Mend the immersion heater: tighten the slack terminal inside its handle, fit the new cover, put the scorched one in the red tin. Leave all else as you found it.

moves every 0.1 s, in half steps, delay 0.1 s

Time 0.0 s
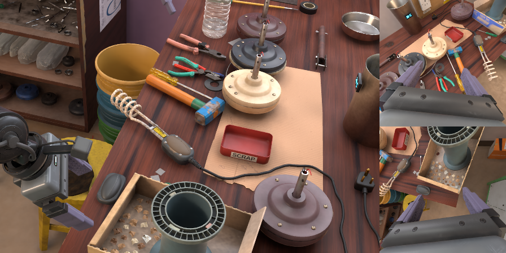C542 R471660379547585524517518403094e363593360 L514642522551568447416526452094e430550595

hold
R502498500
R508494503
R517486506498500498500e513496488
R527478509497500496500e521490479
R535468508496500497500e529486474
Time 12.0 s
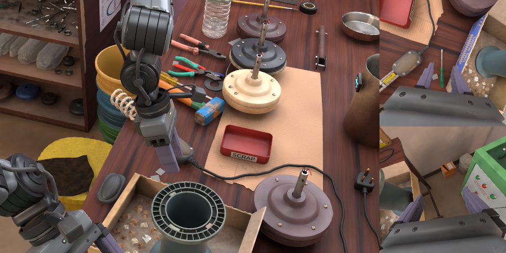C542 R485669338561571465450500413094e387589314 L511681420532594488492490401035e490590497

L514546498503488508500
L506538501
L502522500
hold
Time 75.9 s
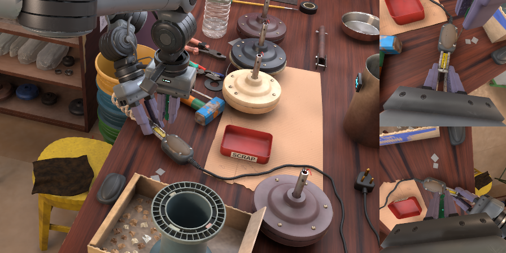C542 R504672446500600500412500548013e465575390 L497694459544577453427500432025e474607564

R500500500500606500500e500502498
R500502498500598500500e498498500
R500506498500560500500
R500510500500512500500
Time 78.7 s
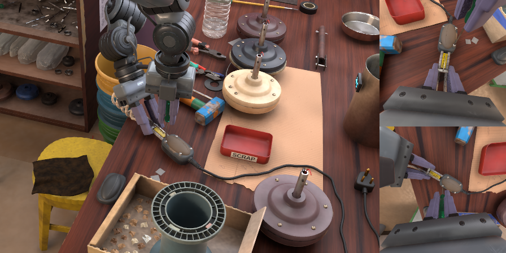C542 R504673446500600500600501509013e465562396 L497694459544577453427500432025e474607564

R500506500500436500500
R498506502500476498500
R498506500
hold
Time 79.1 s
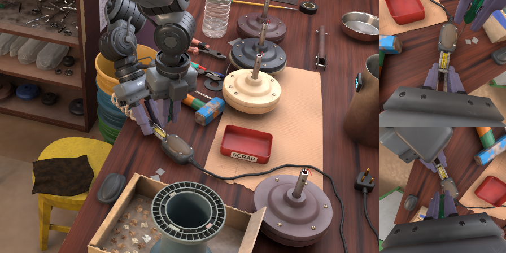C542 R504673446500600500589500545013e464560398 L497694459544577453427500432025e474607564

hold
R500500500
R500494500500506500500
R500494500500544500500
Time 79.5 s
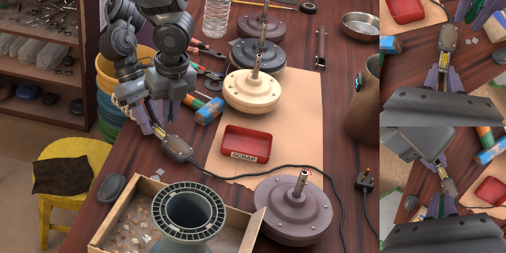C542 R504672446500600500590500544013e464560397 L497694459544577453427500432025e474607564

R500496500500584500500
R500500500500602500500
R500500500500606500500
R500500500500606500500
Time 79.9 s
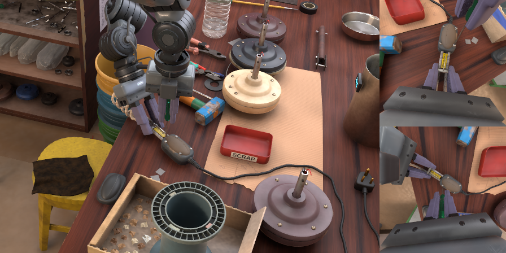C542 R504672446500600500596500473013e465566393 L497694459544577453427500432025e474607564

R500500500500604500500
R500500500500604500500
R500500500500606500500
R500500500500606500500e499514496
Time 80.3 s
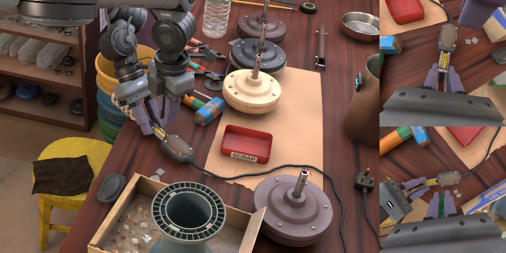C542 R504672446500600500546500411013e465574390 L497694459544577453427500432025e474607564

R500500500500606500500e500506498
R500500502500606500500e500504500
R500502502500606500500e500498502 Le498502500
R500500502500606500500e500498502
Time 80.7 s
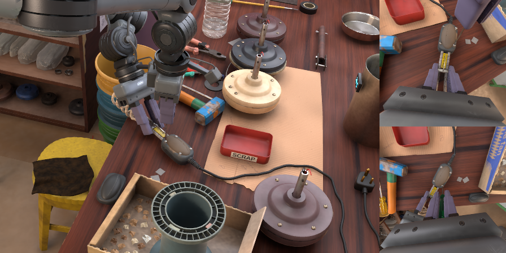C542 R504672446500600500467500406013e465574390 L497694459544577453427501432025e474608564

R500500500500606500500e500498500
R500500500500606500500e500502498 Le504494497
R500498500500606500500e502500498
R502500500500606500500e500498500 Le502496500
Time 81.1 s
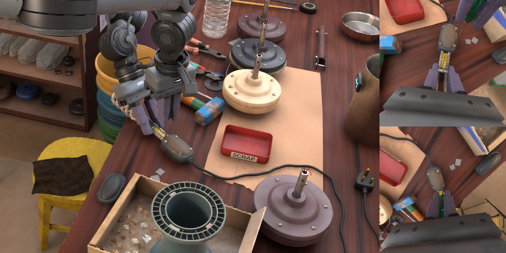C542 R504671446500600500409500459013e465574390 L497694459544577453427500432025e474607564

R502502500500606500500e500504500
R500500500500606500500e500500500
R500498500500606500500e500498500
R502498500500606500500e500500500
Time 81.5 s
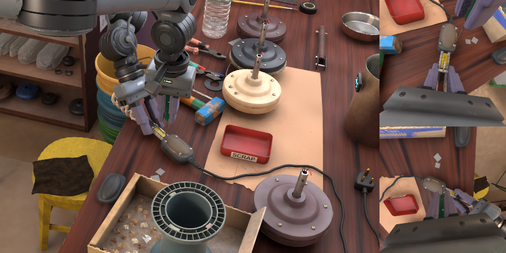C542 R504672446500600500408500539013e465574390 L497694459544577453427500432025e474607564

R500500500500606500500e500500500
R500500500500606500500e500502500
R500502500500598500500
R502508500500560500500
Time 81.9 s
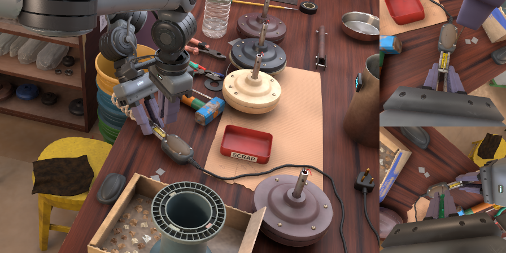C542 R504672446500600500463500593013e465576389 L497694459544577453427500432025e474607564

R500512500500514500500
R500508500500458500500
R500506500502414500500e501474504
R498506500500396500500
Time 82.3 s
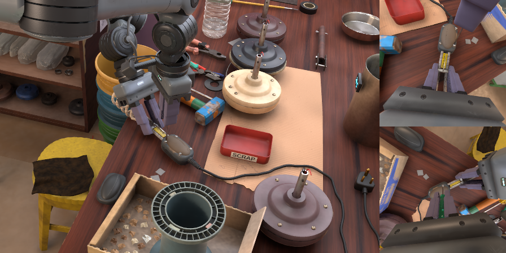C542 R504673446500600500450500587013e465576390 L497694459544577453427500432025e474607564

R498506500500390500500
R498506500500390500500
R498506500500392500500
R498506500500390498500
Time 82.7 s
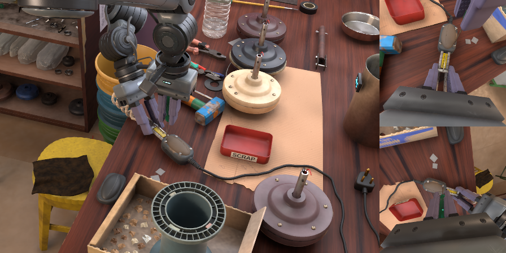C542 R504673446500600501401499514013e465569393 L497694459544577453427500432025e474607564

R498506498500390498500
R498506498500390498500
R498506498498390500500
R500506498498392500500e498486514
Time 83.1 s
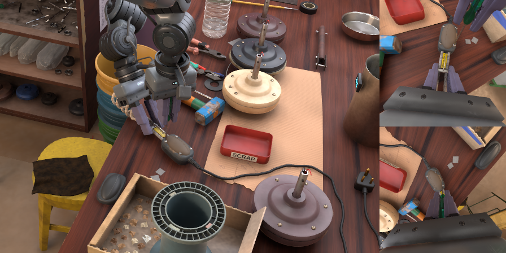C542 R504672446499600501422500437013e465562396 L497694459544577453427501432025e474607564

R500506498500392498500e501502504
R500506498500390498500e500502502
R500506498500390498500e500502502
R500506498500390498500e500502502
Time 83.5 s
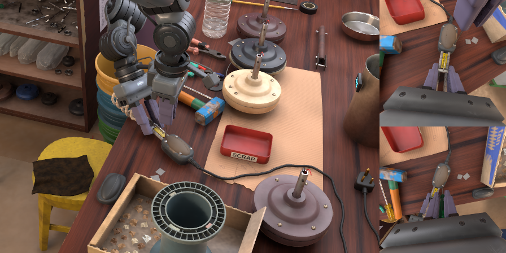C542 R504672446499600500493500400013e465562396 L497694459544577453427500432025e474607564

R500506498500390498500e500502502
R502506498500390498500e502508498
R502506498500392500500e502508498
R502506498500392500500e500500500
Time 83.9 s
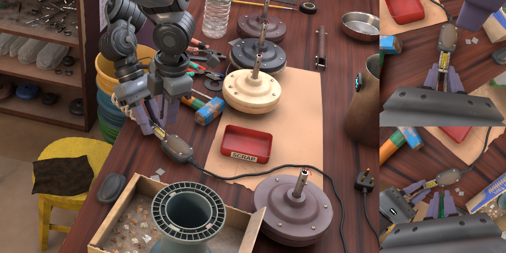C542 R504672446499600500568501426013e465562396 L497694459544577453427500432025e474607564

R500506500500390498500e500500500
R500506500500390498500e500500500
R502506500502390500500e500502500
R502506500502392500500e500502500
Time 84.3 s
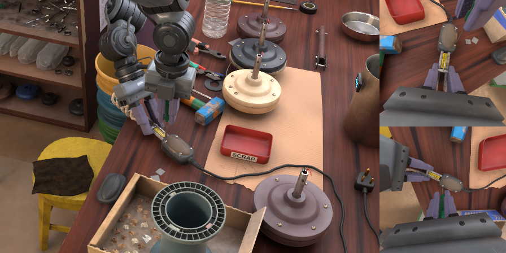C542 R504672446499600500600501499013e464562397 L497694459544577453427500432025e474607564

R500506500502398498500e502506498
R500506502500436498500
R500506502500476500500
hold
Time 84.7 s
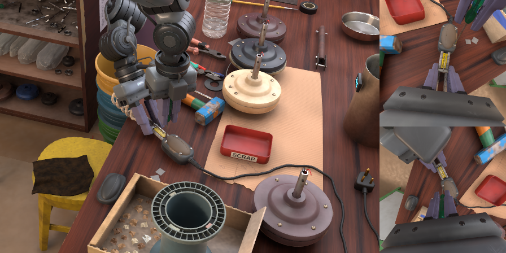C542 R504672446499600499589501545013e465562397 L497694459544577453427500432025e474607564

hold
R498500500
R498494500502506498500
R500494500500544500500
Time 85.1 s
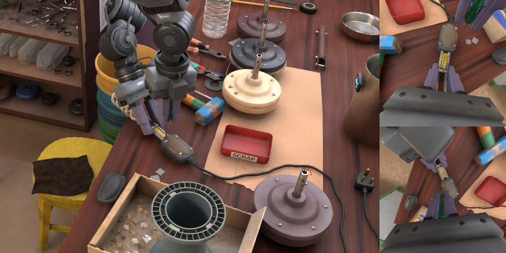C542 R504672446500600500590500543013e464561396 L497694459544577453427500432025e474607564

R502496500500586500500
R500500500500604500500
R500500498500606500500
R500500500500608500500
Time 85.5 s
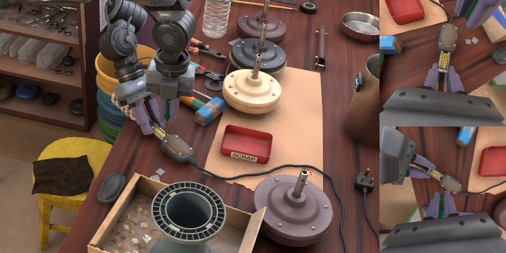C542 R504671446500600500596500472013e465568392 L497694459544577453427501432025e474607564

R500500500500608500500
R500500500500606500500
R500500500500606500500e501524494 Le500502500
R500500500500608500500e500508500 Le500502500
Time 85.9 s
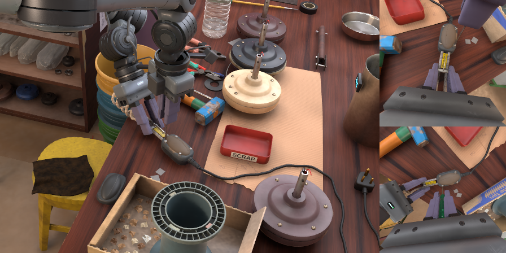C542 R504671446500600500553500415013e465573390 L497694459544577453427500432025e474607564

R500500502500608500500e500496502
R500500502500606500500e500496502
R500500502500606500500e502500500
R500500500500608500500e500498500
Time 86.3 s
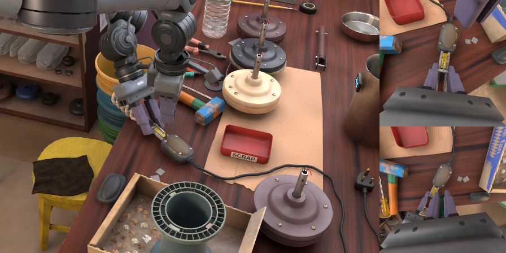C542 R504671446500600500464500407013e465574390 L497694459544577453427500432025e474607564

R500500500500608500500e500506498
R498500500500608500500e500502500 Le500500502
R502500500500608500500e500498502
R502500500500608500500e502500500
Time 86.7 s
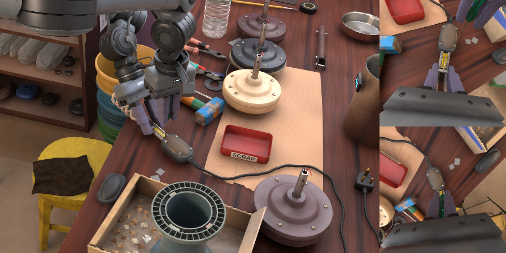C542 R504671446500600500407500464013e465574390 L497694459544576453427501432025e474607564

R500502500500600500500
R500508500500562500500
R500512500500514500500
R500508500500456500500
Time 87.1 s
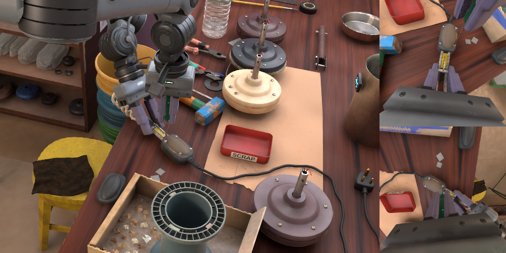C542 R504672446500600500400500510013e465577389 L497694459544577453427501432025e474607564

R500506500500412500500
R498506500500394500500
R498506498500390500500
R498506498500388500500
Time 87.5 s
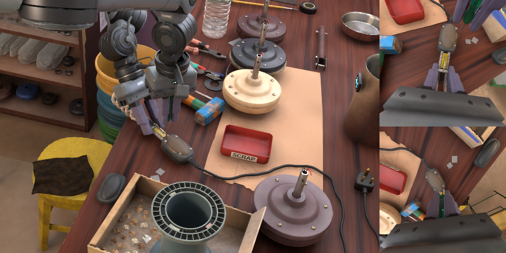C542 R504672446500600500414500449013e465573391 L497694459544577453427500432025e474607564

R498506498500390500500
R498506498498390500500e497466523
R498506498498388500500
R498506498498388500500
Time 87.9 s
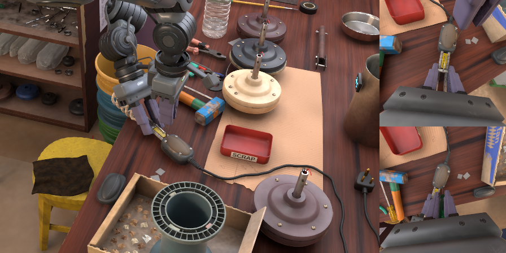C542 R504672446500600500489500401013e465565395 L497694459544577453427501432025e474607564

R497506496500390500500e498482514
R499506496500390500500e501498504
R499506496500388498500e500498502
R500506498500388498500e501500504
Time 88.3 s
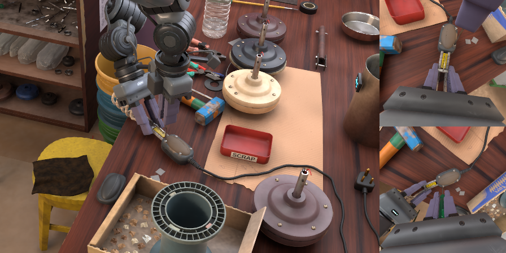C542 R504672446499600501566501425013e464562396 L497694459544577453427500432025e474607564

R502506498498390498500e500504502
R502506498498390498500e500504502
R502506498500390500500e500502502
R502508498500390500500e500500500
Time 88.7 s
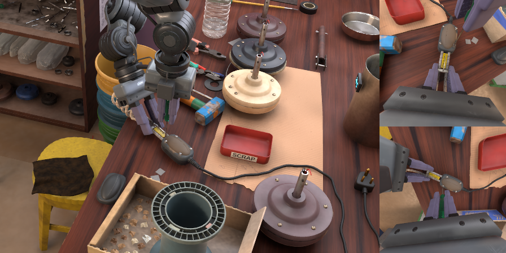C542 R504672446499600500600501498013e464562397 L497694459544577453427500432025e474607564

R502506498500396498500e500500502
R500506500500434498500
hold
hold
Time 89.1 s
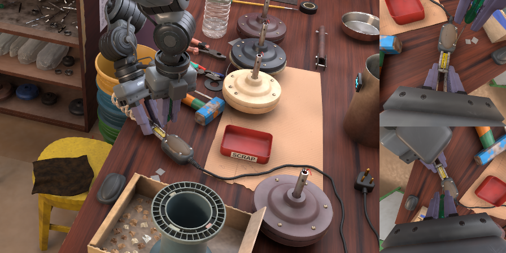C542 R504672446500600499589501545013e464561397 L497694459544577453427500432025e474607564

hold
R500500500
R500492500502506500500
R500490498500544500500
R502492498500584500500
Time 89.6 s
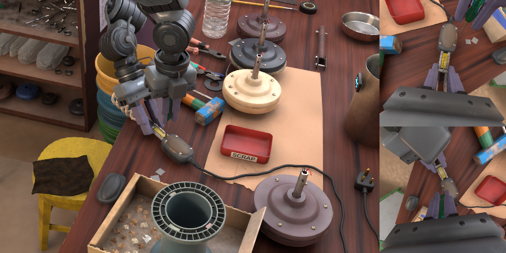C542 R504671446500600500595500532013e464561396 L497694459544576453427501432025e474607564

R500494500500600500500
R500494500500604500500
R503496504500606500500
R506498503500606500500
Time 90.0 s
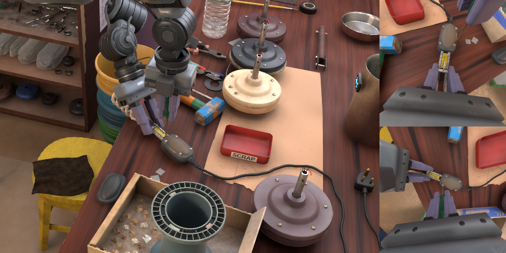C542 R504670446500600500589500454013e465568392 L497694459544576453427501432025e474607564

R507498505498604500500
R507500505498604500500
R507500507500606500500e501512506
R507500509500606500500e503500508
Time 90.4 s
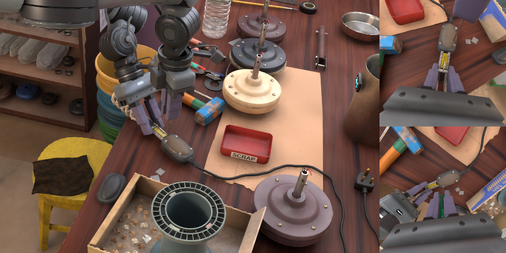C542 R505670447499600500528500404013e466573392 L497694459544577453427500432025e474607564

R509500509500604498500e501502510
R509500509500604500500e500500514
R509500507500606500500e498506514
R509500509500606500500e502500512
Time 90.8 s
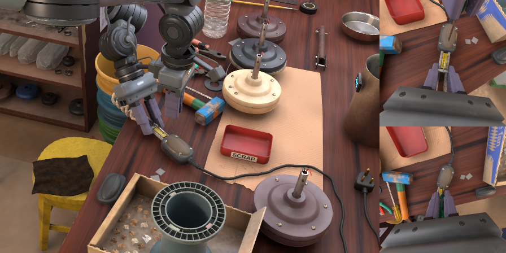C542 R508669449500600500450500414013e466574395 L497694459544577453427500432025e474607564

R507502509500606500500e500504514
R509498507500606500500e501502510
R507500505500604500500e499500510
R507500505500604500500e501504508
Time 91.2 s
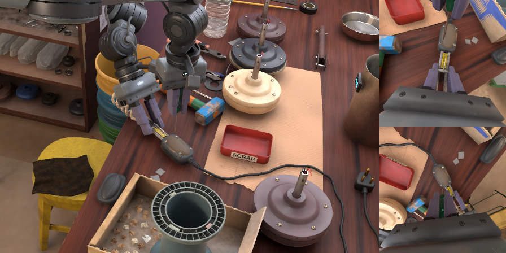C542 R509670450500600500405500468013e466574397 L497694459544577453427500432025e474607564

R504504503500606500500e501504506
R502506502500606500500e502508502
R502508502500606500500e501506504
R502508500500606500500e502506502
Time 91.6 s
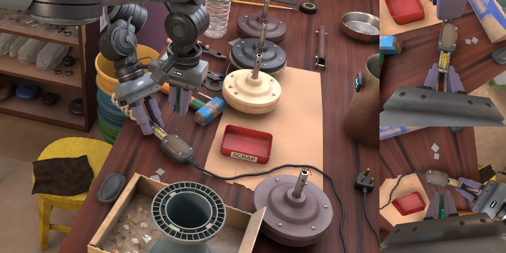C542 R510671451500600500411500546013e466575398 L497694459544576453427501432025e474607564

R502508500500606500500e498512500
R500508498500598500500e502508500
R500504500500560500500e498498502
R500502500500520500500
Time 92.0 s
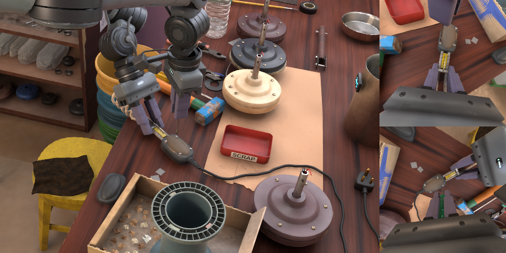C542 R510672451500600500466500594013e466577399 L497694459544576453427500432025e474607564

hold
hold
R500500500500500500500
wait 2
R500506500
R500510498500492500500
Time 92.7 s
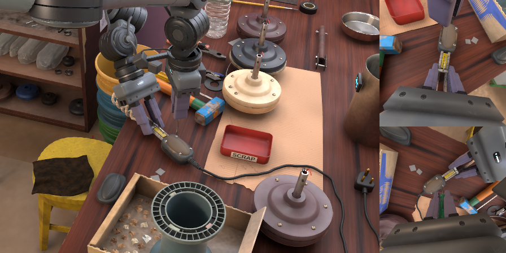C542 R510673451500600500470500595013e466577399 L497694459544576453427500432025e474607564

R500508498500454500500
R500506498500416500500e499476508
R498506500500398500500
R498506500500392500500
